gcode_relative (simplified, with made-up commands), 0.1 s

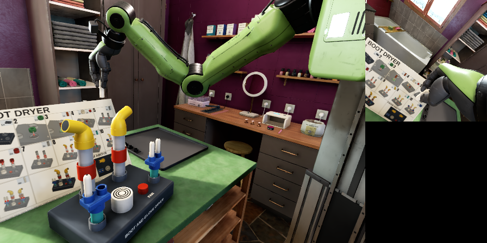R 563 -440 338, -1 -2 -100, 53 -85 1, 7, tips 15 35 125, 24 55 125, 7 58 126, -10 43 56. Base. Camera 521 273 431, -32 -90 -30, -95 31 7

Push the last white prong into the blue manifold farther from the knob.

G91 G1 X0.6 Y20.2 Z-1.5 A0.3 B0.4 C3.9 S0.0
